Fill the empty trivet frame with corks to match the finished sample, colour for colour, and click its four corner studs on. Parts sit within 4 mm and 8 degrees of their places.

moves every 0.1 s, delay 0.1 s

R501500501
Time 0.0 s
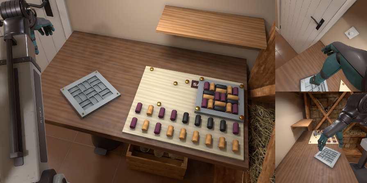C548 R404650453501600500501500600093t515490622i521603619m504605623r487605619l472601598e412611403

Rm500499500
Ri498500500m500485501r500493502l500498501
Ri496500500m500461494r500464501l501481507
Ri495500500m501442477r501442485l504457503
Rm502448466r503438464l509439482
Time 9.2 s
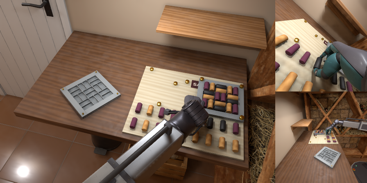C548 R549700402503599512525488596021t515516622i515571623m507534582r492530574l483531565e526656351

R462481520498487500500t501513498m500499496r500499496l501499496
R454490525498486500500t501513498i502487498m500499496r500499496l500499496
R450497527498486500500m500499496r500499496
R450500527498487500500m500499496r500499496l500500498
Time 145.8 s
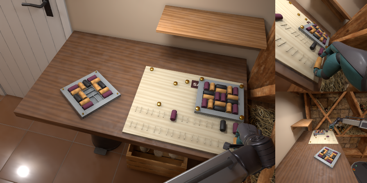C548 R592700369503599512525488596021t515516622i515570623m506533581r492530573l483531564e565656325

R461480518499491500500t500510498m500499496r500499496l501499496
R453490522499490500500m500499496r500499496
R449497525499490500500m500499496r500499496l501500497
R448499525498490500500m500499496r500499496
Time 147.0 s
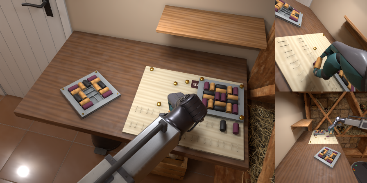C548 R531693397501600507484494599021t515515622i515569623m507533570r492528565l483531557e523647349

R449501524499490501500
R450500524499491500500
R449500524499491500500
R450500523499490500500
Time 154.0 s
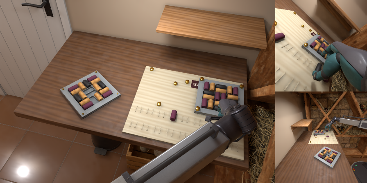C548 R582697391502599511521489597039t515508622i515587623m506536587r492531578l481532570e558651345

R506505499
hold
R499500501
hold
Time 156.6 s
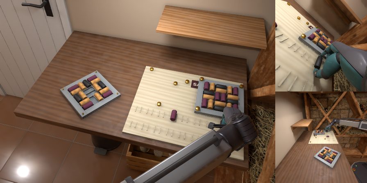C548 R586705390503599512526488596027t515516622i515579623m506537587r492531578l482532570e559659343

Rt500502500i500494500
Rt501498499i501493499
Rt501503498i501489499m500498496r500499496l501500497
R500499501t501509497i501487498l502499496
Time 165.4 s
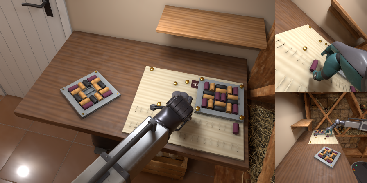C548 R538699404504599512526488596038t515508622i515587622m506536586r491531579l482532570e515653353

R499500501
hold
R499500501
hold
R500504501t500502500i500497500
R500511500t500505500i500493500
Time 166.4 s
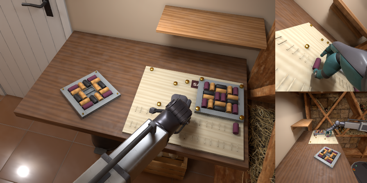C548 R538704404504599512526488596027t515516622i515579623m506536586r491531579l482532570e515658353

R499503501t500499500i500494500
Ri500499500r500500498l501500500
Rt501506499i501496500m501498496r500499496l501499497
Rt501510498i501493499l502499496
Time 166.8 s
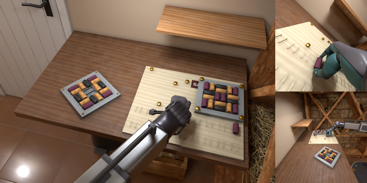C548 R538706404504599512526488596024t515515622i515572623m506536586r491531578l482532570e515659353

R500494500m500498496r500499496
R500484500t501514497i501486498m500498496r500499496l502500496
R494476503500502501500m500498496r500499496l501499496
R482474508499505501500m500499496r500499496
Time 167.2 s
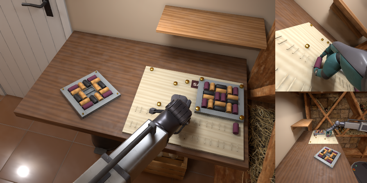C548 R538704404504599512526488596021t515517622i515572623m507535582r491530575l483531566e515657353

R469478512498508501500t501513498m500499496r500499496l501499496
R459486516498509501500m500499496r500499496
R453494518498509501500m500499496r500499496l501500497
R451498519499509501500m500499496r500499496
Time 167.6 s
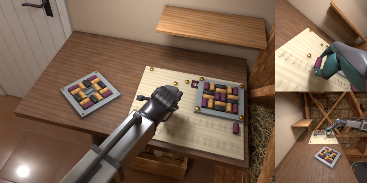C548 R526693408503599510536490593020t515517622i515572623m507533577r492529570l484530560e503648357

R451500518499508501500
R450500518498508501500m500500496r500500496l500501499
R452500518498508501500
R452500519498509501500
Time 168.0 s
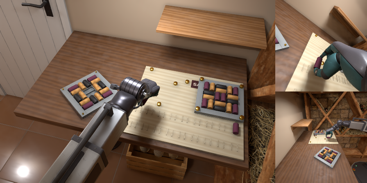C548 R505693416503600507548492588019t515517622i515572623m507532573r492528567l484530558e482648364

R452501519499509501500
R451501518499509502500t500513498m500500499r500500497l501500500
R451500518498508502500
R452500518498508501500
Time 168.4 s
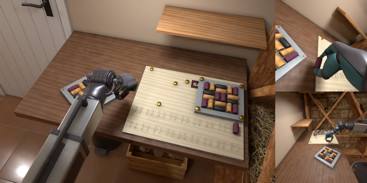C548 R484693423502600505559495580020t515517622i515571623m507532571r492528566l483531557e462647373

R452501518498509501500
R452502518498509502500
R455504517498508502500
R460506515498508501500
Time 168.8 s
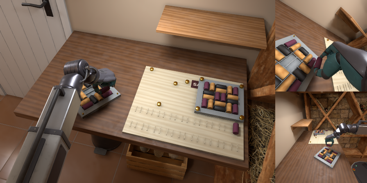C548 R466693430502600502568497573020t514517622i515571623m507532570r492528565l484531556e443646383

R470508512499508501500
R481510508499506501500
R491508504499503501500
R497504502
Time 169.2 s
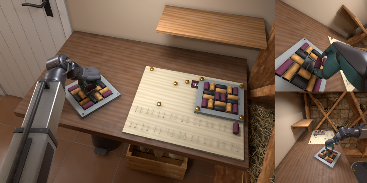C548 R450696436500600500577499564020t514517622i515571623m507532570r492528565l484531556e430648390

hold
R501500500500500500500
R501500500
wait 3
R502500500
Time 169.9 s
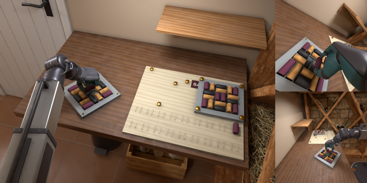C548 R449697436500600500578500563020t514517622i515571623m507532570r492528565l484531556e429649391

hold
Rt502514497r500501498l500500501
hold
hold
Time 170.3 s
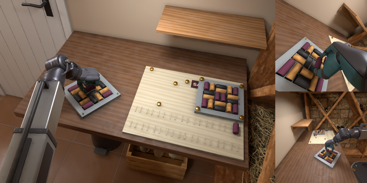C548 R449697436500600500578500563020t515517622i515571623m507532570r492528565l483531556e429649391

R500505500
R501510500t501513498
R501511500
R501509501
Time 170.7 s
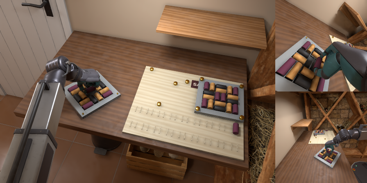C548 R450700436500600500578500563020t515517622i515571623m507532570r492529564l483531556e429651391

R500507501
R500505501
hold
hold
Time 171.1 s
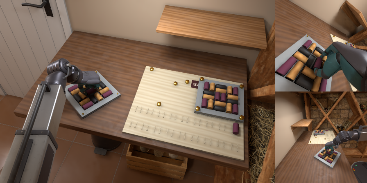C548 R449703436500600500578500563020t515517622i515571623m507532570r492529564l483531556e429653391

R501500500
hold
Rt500510498i501490499
Rt500503500i500497500r500500499
R500501500t500499500i500501500r500500499l501500500
Rr499500500l500500499
Rt500499500r499500500l499500500
Rt500499500i500501500r499500500l500500501
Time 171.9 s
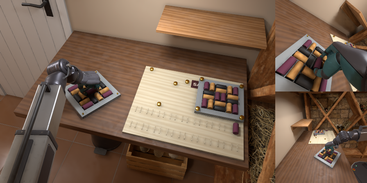C548 R449703436500600500578500563021t515516622i515573623m507532570r492529564l483531556e429654391

Rt500496500i500503500r501500500l500500501
Rt500493500i500509500m500500504r500500503l501500504
R501499501t500488499i500514499m500501507r500501506l500500505
R501491501t500486499i500517498m500500509l500501509
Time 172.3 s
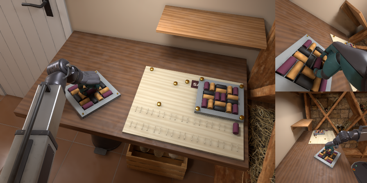C548 R449703436500600500578500563024t515515622i515575623m507532570r492529565l482531557e429654391

R504483499t500487499i500511499m500503510l500500506
R520482494500498500500t500498500i500502500m499503509r500501503l500500506
R537487488501495499500t500504501i500497501m499503507r500501503l500500505
R548494484501494499500t500507501r500501503
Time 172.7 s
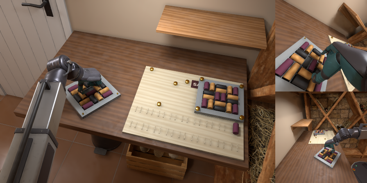C548 R453697435500600500577500564047t515501621i515591622m507534582r492530572l482531565e432649389

R553498483501494499500m500501502r499501503
R554499483501494499500r499501503l501501502
R555500482502494499500
R555500482502494499500r500500502l500501502
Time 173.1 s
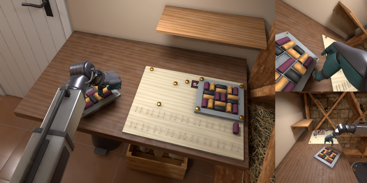C548 R474695428501600501571498571039t515507622i515587622m506536586r491531576l482531568e451648381

R554500483501494499500
R554500483501494499500
R554500482501494499500
R554500482501494499500
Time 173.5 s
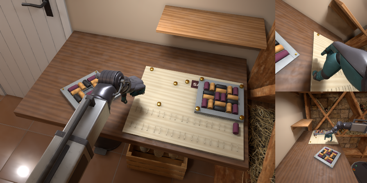C548 R498695420502600503564496577039t515508622i515587622m506536586r491531578l482532570e472649372

R554500483501494499500
R554500482501494499500
R554500482501494499500
R555500482501494499500
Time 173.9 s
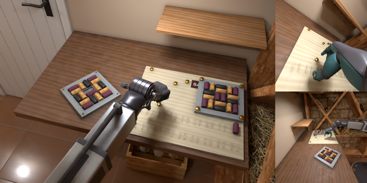C548 R521695412502600505556495583039t515508622i515587622m506536586r491531578l482532570e493649364

R554500483501494499500
R553500483501494499500
R553500483501494499500
R554500482501494499500
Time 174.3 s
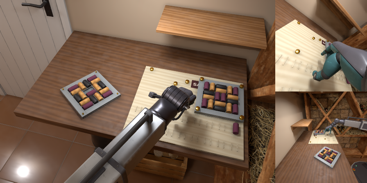C548 R541695405502600507549493587039t515508622i515587622m506536586r491531578l482532570e516649357

R554500482501494499500
R553500483501494499500
R553500483501494499500
R553501483501495499500
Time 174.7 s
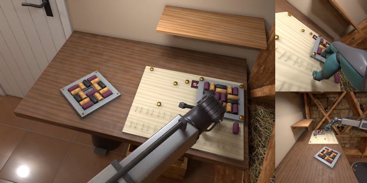C548 R567695397502600508539491592039t515508622i515587622m506536586r491531578l482532570e539649350

R553501483501495498500
R547503485501494498500
R540505487501494499500
R528507491501495499500
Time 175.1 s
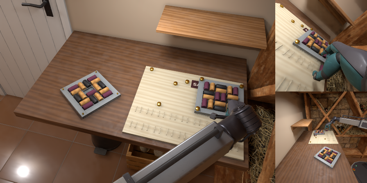C548 R587696390503599510532490594039t515508622i515587622m506536586r491531578l482532570e561651344

R517507495501497499500
R507505498
hold
R499500501500500500500
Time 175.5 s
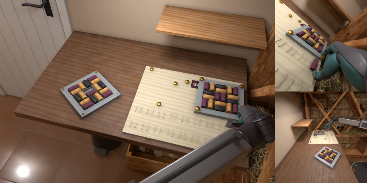C548 R598699386503599512526488596039t515508622i515587622m506536586r491531578l482532570e571653341

hold
R499501501i500499500
R499505501t500503500i500495501
R500510502
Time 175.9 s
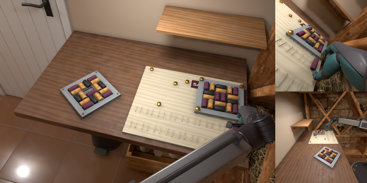C548 R598699386503599512526488596039t515508622i515587623m506536586r491531578l482532570e571654341

R500513502t500503500i500496500
R499513502t500502500
R499510501
R499506501t500502500
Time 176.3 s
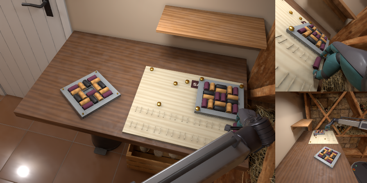C548 R598705387503599512526488596032t515512622i515582623m506536586r491531578l482532570e571658341

R500502500
hold
R499500501
hold
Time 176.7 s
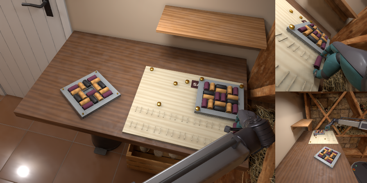C548 R599706387503599512526488596031t515513622i515582623m506536586r491531578l482532570e571659341

hold
hold
R499499501
hold
R498499501
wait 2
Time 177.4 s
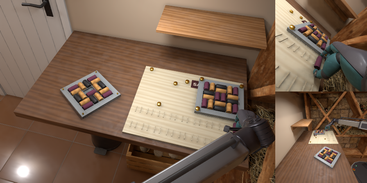C548 R598705387503599512526488596031t515513622i515582623m506536586r491531578l482532570e571659341

hold
R500501501t500502500i500494500
Rt500506500i500490500
Rt500509500i500488500
R499500500t500510500i500488500
Rt500498499i499500500
